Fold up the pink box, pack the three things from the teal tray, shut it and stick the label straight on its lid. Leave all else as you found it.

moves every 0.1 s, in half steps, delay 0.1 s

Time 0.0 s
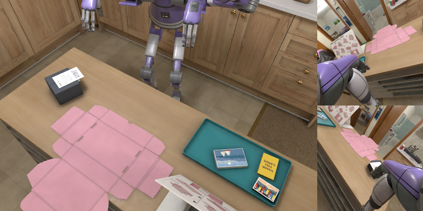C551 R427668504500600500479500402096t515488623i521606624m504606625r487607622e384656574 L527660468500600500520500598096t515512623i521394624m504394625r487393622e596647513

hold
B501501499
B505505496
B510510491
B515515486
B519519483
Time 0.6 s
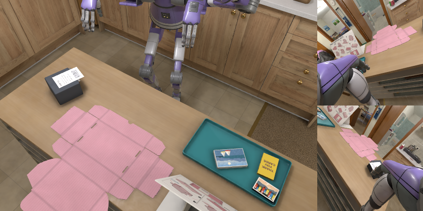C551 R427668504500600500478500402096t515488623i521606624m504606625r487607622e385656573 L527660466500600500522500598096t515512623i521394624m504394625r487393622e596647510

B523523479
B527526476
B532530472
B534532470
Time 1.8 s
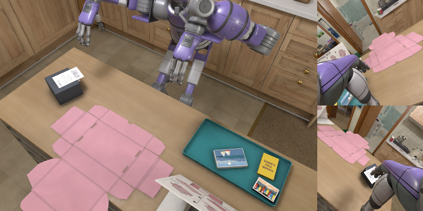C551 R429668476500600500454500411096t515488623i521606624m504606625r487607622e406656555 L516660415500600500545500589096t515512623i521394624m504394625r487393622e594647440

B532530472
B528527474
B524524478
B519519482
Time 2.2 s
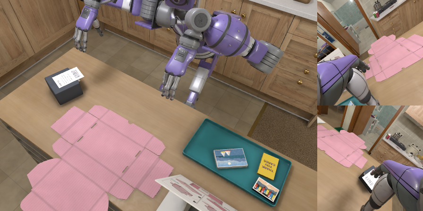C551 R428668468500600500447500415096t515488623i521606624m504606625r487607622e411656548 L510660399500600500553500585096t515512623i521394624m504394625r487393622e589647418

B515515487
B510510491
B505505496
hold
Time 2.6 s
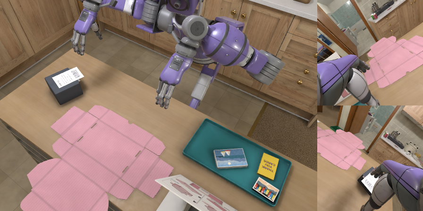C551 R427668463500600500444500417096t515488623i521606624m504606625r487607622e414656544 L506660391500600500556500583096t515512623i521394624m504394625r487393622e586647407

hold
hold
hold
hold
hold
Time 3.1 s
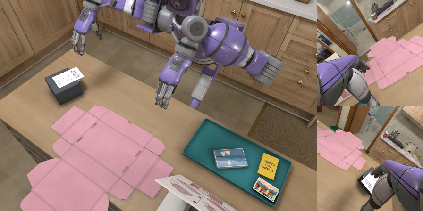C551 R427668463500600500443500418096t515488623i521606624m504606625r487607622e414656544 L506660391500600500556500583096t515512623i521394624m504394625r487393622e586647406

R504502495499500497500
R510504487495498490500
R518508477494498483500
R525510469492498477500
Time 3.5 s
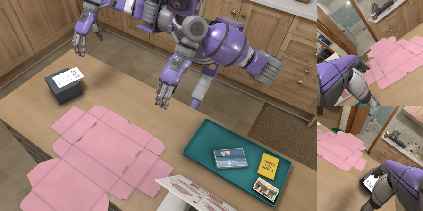C551 R429668461505600498444501417096t515488623i521606624m504606625r487607622e414656544 L506660391500600500556500583096t515512623i521394624m504394625r487393622e586647406

R532510461488498470500
R540510453485498462500e497508490
R544506448485500456500e498504489
R550502442484504447500e496508488
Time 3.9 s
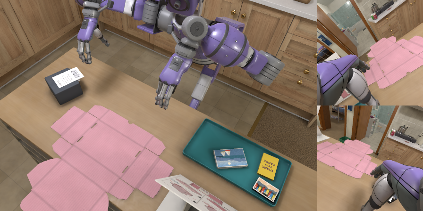C551 R437670452528596490446507416096t515488623i521606624m504606625r487607622e414658541 L506660391500600500556500583096t515512623i521394624m504394625r487393622e586647406

R552496439483506440500e496512483
R549488433480510430500e496518483
R545478429480514424500e495524481
R535470426483518416500e495522479
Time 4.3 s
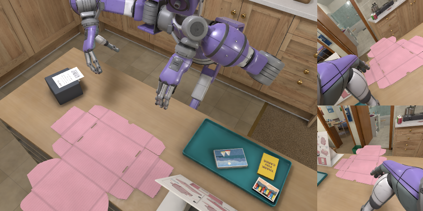C551 R449668439566572477448521417096t515488623i521606624m504606625r487607622e413660538 L506660391500600500556500583096t515512623i521394624m504394625r487393622e586647406

R522460421484522408500e496522477
R499458420486528402500e496530477
R473458419488534397500e497530475
R444460418488538392500e498530478
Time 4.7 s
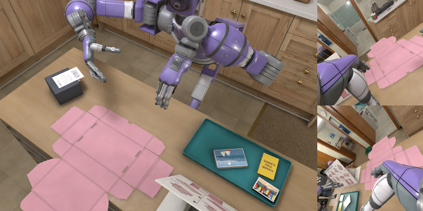C551 R453657421590513458457546422096t515488623i521606624m504606625r487607622e412665532 L506660391500600500556500583096t515512623i521394624m504394625r487393622e586647406

R417470421491542391500e499534476
R397472422492544381500e500532472
R398456426492540370500
R412440434492532372500
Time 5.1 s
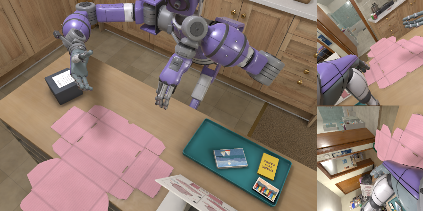C551 R434647404555446436483567428096t515488623i521606624m504606625r487607622e412672526 L506660391500600500556500583096t515512623i521394624m504394625r487393622e586647406

R422444440495526374500
R425466443497524374500e512480442
R427494446500524373500e515484439
R433522442504526373500e520486431
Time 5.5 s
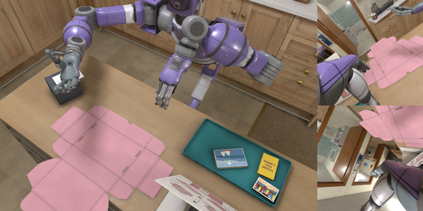C551 R414637391480427435530559425096t515488623i521606624m504606625r487607622e413671515 L506660391500600500556500583096t515512623i521394624m504394625r487393622e586647406

R447540443505528371500e526478427
R471560448508528374500e531478426
R493574457511530378500e535472432
R509582471511534382500e537474433
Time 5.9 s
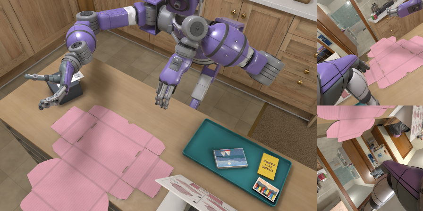C551 R402650380420479444552521417096t515488623i521606624m504606625r487607622e418668500 L506660391500600500556500583096t515512623i521394624m504394625r487393622e586647406

R503580493509544383500e535480443
R483572517504554386500e528484461
R472558534497562392500e522484472
R478552541495562402500e515494482
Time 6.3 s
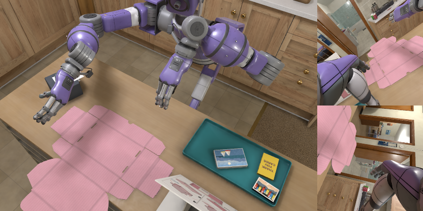C551 R400668381419553473525489404096t515488623i521606624m504606625r487607622e425663489 L506660391500600500556500583096t515512623i521394624m504394625r487393622e586647406

R489550541498560411500e514496486
R501538535500554423500e514490486
R511532532501550430500
R517528528502544441500
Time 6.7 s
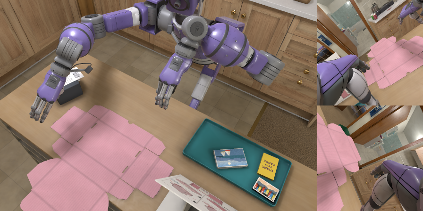C551 R401680390461592499475488404096t515488623i521606624m504606625r487607622e428661485 L506660391500600500556500583096t515512623i521394624m504394625r487393622e586647406

R518518524502538451500
R518516520503532458500
R516512515504524467500
R511508511502518477500
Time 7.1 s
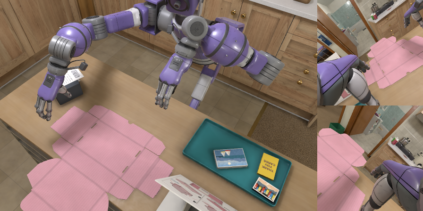C551 R406684395496600506449503414096t515488623i521606624m504606625r487607622e430662483 L506660391500600500556500583096t515512623i521394624m504394625r487393622e586647406

R508504507501510486500
hold
R502500501501502498500
hold
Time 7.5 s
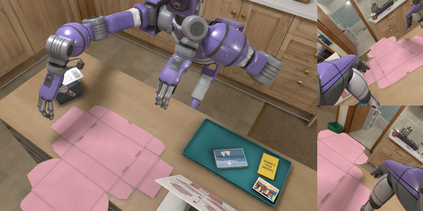C551 R408685397505600507444509418096t515488623i521606624m504606625r487607622e431662482 L506660391500600500556500583096t515512623i521394624m504394625r487393622e586647406

hold
R498500499 L498502495
R497506497 L490516470
R496514494 L482534442503500499500
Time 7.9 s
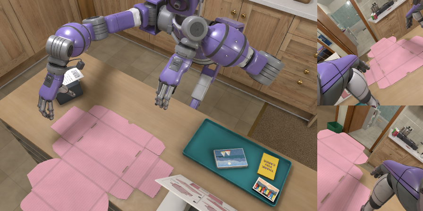C551 R407685397505600507443509418096t515488623i521606624m504606625r487607622e431662482 L506660390500600500556500583096t515512623i521394624m504394625r487393622e586647406

R495522492 L475548420503500497500
R493524491 L471554409503500497500
R493528491 L468554406503500499500e470522488
R493530491 L469556402503500499500e463516490
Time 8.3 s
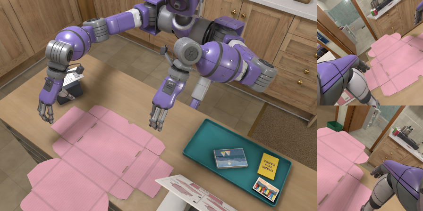C551 R406689395505600507444509418096t515488623i521606624m504606625r487607622e431663481 L500670374502600503556496583096t515512623i521394624m504394625r487393622e582652404

R495530492 L469556402503500499500
R496530494 L469556402503500499500
R495524496 L469554404501500498500
R497522497 L470556405501500498500
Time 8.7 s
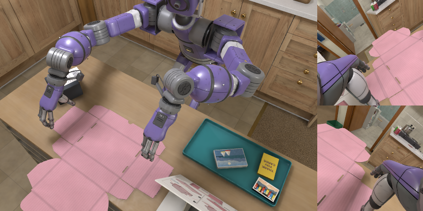C551 R405695393505600507444509418096t515488623i521606624m504606625r487607622e432666480 L494682353503600506556493582096t515512623i521394624m504394625r487393622e572656402

R497518497 L470562416
R499514497 L474566428
R498510499e497496501 L481562454498500499500
R500508500e497498501 L489548479
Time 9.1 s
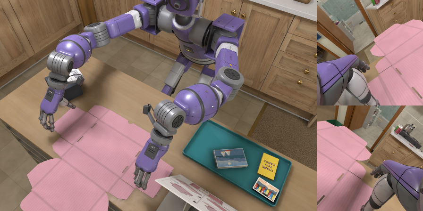C551 R405699393505600507444509418096t515488623i521606624m504606625r487607622e432668480 L489695337504600507556492582096t515512623i521394624m504394625r487393622e556662402

Re499502504 L496526494500500500500
R500502500 L501508498
hold
L498500499
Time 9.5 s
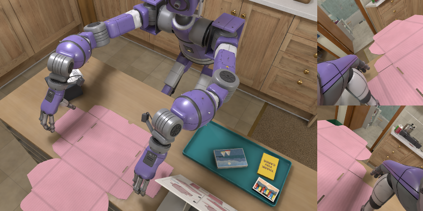C551 R405700393505600507444509418096t515488623i521606624m504606625r487607622e431668480 L488700336505600508556491582096t515512623i521394624m504394625r487393622e553664402

hold
hold
R502512501 L499512502
R502526501 L499524502
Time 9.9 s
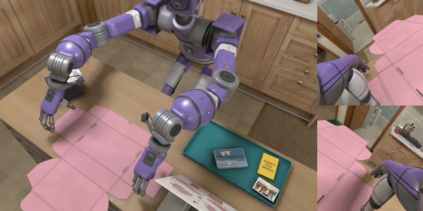C551 R405700393505600507444509418096t515488623i521606624m504606625r487607622e431668480 L488700336505600507556491582096t515512623i521394624m504394625r487393622e553664402

R500534500 L502532501
R502534501 L499534502
R502534501 L499534502
R504530501 L499528504
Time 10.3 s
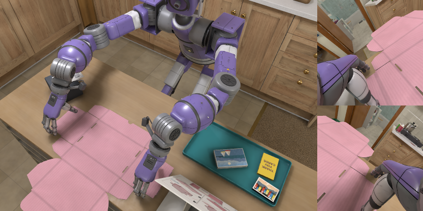C551 R405706393505600507443509418096t515488623i521606624m504606625r487607622e430672481 L488707336505600507556491582096t515512623i521394624m504394625r487393622e555668401

R506522502 L502522507e514504497
R512512509 L504514512
R523506524 L512504524
R532504540502502501500e468504543 L520502536500502500500
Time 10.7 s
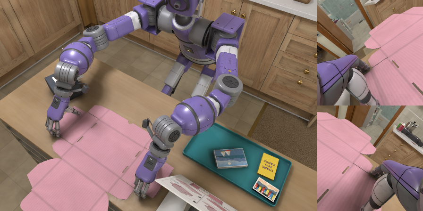C551 R407710394505600507444508418096t515488623i521606624m504607625r487607622e429675483 L488711338505600507556492582096t515512623i521394624m504394625r487393622e558669400

R537502549502506501500 L525500535500506500500
R541502550500508500500 L523500528500510500500
R541502550501510498500m500498500 L519500522503512499500
R542502553501512498500 L515500517503512499500
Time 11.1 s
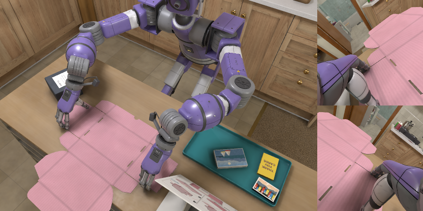C551 R415711404504600506440507420096t515488623i521606624m504608625r487607622e422677493 L493711345505600506560492579096t515512623i521394624m504393625r487393622e568670400

R546502554503516499500 L510500513500514500500
R547502557503516499500m500498501 L508500512500516500500
R549502557503518499500 L508500514500518500500
R549502557501518498500i500499500e490502526 L505500515500520500500
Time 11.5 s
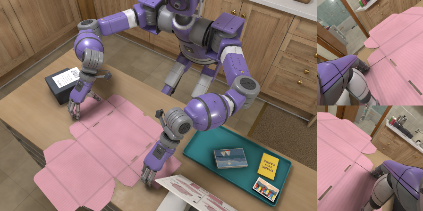C551 R424711415505600506431507428096t515488623i521606624m504607625r487607622e418679500 L495711347506600506568492572096t515512623i521394624m504393625r487393622e573671400

R548502559501518496500e491498522 L502502516500518500500
R545502562503518497500m500497501e491498522 L498500521500518500500
R534502567503516499500e489500528 L491502533502516501500
R521502573503514499500 L485500544503514499500
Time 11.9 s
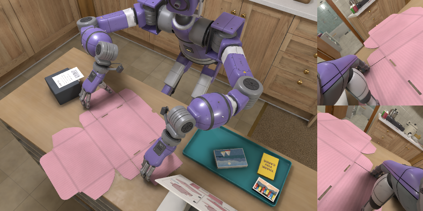C551 R434711428505600504422507437096t515488623i521606624m504608625r487607622e416679506 L495710351506600505578492563096t515512623i521394624m504393625r487393622e575671400

R507502576503510497500 L480500557501510498500
R498502578 L480500567500506500500
R494502571503498497500m499497500 L498502572500500500500e525494503
R497502563503494499500 L517502573502494501500e538492506
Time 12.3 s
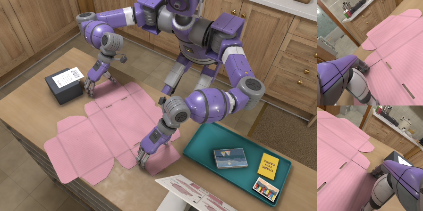C551 R435710444506600504419507442096t515488623i521605624m505607625r487607622e413679516 L492711364507600504581492558096t515512623i521394624m504393625r487393622e578672400

R499502547503488499500 L535502571502488501500
R500502532503484499500 L544502569503484499500
R500502522501480498500 L550502564501480498500
R501502515501480498500 L552500561501480498500m500502500
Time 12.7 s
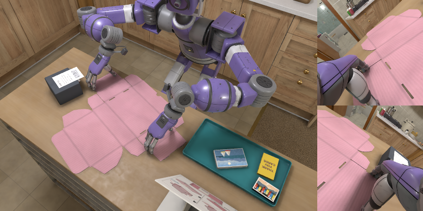C551 R435711453505600505425508435096t515488623i521605624m504606625r487607622e412678528 L499711379506600505575492565096t515512623i521394624m504393625r487393622e587671402

R502502511503480499500m500498501 L550500558503482499500
R503502510503482499500 L546502552503482499500
R502502505501488498500 L528502532m500501501
hold
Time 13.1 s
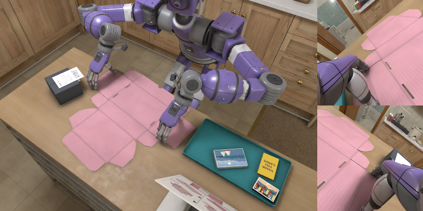C551 R435710455505600506434508426096t515488623i521605624m503607625r487607622e412678534 L509711390505600506566492575096t515512623i521394624m504394625r487393622e597671405

hold
L498502499
Rm501497501 L503502503500498500500
R503502503501494498500 L517502522500492500500m501502500e515494506
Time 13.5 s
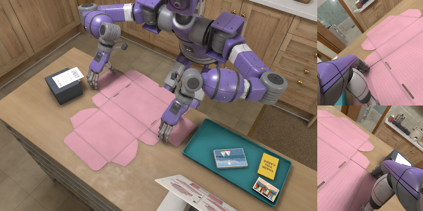C551 R435710456505600506434508425096t515488623i521605624m503607625r487607622e412678535 L510710391505600506566492575096t515512623i521394624m504393625r487393622e598671405

R506502507503488499500 L532502540503488499500e526492510
R510500513506484496500 L540502552503486499500e527496513
R514498514507486494500m501496501 L538500551503488497500m500502501e524494511
R516498519510490491500 L534496545509492493500
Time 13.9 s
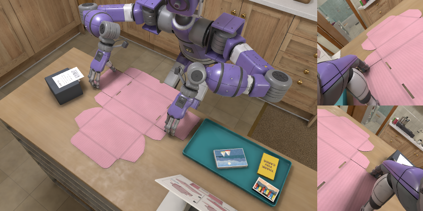C551 R437710458505600508441510420096t515488623i521605624m504607625r487607622e412678537 L516710399505600507559492580096t515512623i521394624m505393625r487393622e603670407

R517498522512494492500 L528494539515494489500
R511498515509496493500m501496501 L517496524
R505496504503498497500 L505496508506500496500m499502500
R496476483494500504500 L495480496499506502500
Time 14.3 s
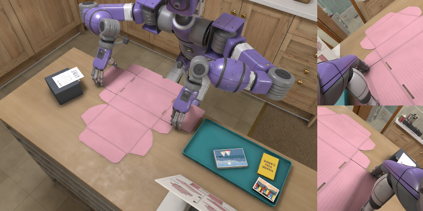C551 R439709461509599513444516418096t515488623i521605624m505607625r487607622e412677538 L521709406509599513556484582096t515512623i521394624m505393625r487393622e605669408

R490452460486500509500 L488462491496514505500
R492442432480500512500m499502499e499482446 L485466501495526507500m500499500
R501446410480500512500e502480422 L484480513498536506500
R504450396482500512500 L483488521498540506500
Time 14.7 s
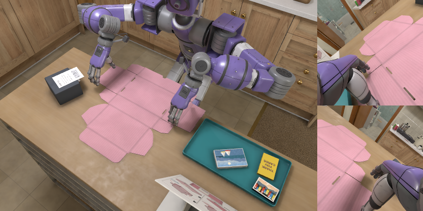C551 R438700451502600503444504418096t515488623i521605624m504604626r487607622e411675532 L518703406507599510567488574096t515512623i521394624m504395626r487393622e605668408

R504452396482500512500m500501500 L483490521498540506500
R497458396482500512500m500501500 L484490524498540506500
R492468394485500511500 L485490522498538506500
R486476392486500509500 L485490522497538507500
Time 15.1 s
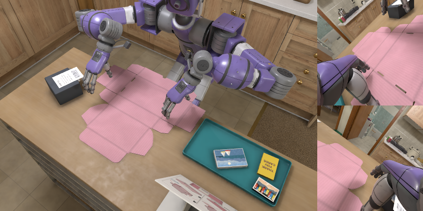C551 R438691429494599492444490418096t515488623i521605624m504606625r487607622e414672514 L515701410506600506585492551096t515512623i521394624m504394625r487393622e606668409

R482484390486500508500e526488433 L485492522497538507500
R477490388488500508500 L484494526497538507500
R472496390489500506500 L484498526497538507500
R471500388489498506500 L484502530496540505500
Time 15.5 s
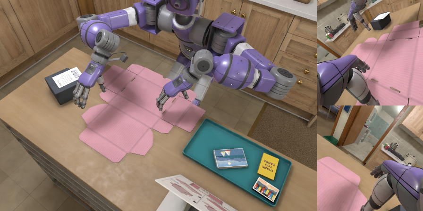C551 R434687406488598484445480419096t515488623i521605624m504606625r487607622e419670499 L512700415502600502596497526096t515512623i521394624m504394625r487393622e606669409

R471500388489498506500 L483504532497538503500
R470500390489500506500 L483508534499538502500e484500492
R470500390489500506500e555492431 L482512536501540503500
R470500390491500507500e566484429 L484512537501540503500
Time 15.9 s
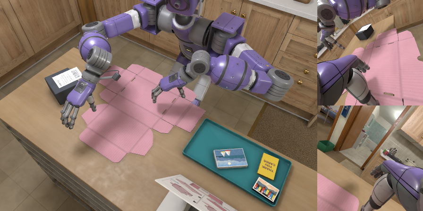C551 R428687382485596478446473420096t515488623i521605624m504606625r487607622e428670484 L508701422500600500600500498096t515512623i521394624m504394625r487393622e604669408

R470498394491500507500 L483514538500540500500
R478502419492500505500 L484516537500538500500
R484500442492500505500 L481514538500538500500
R489500472 L482514540500538500500
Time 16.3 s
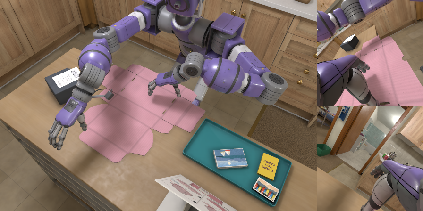C551 R423687363482595474447468421096t515488623i521605624m504606625r487607622e443667470 L504704429500600500595500470096t515512623i521394624m504394625r487393622e598671405

R495500490 L483514538500538500500
L486514531500532500500
L489510522502524501500e474500494
L495506513500514500500e486498497
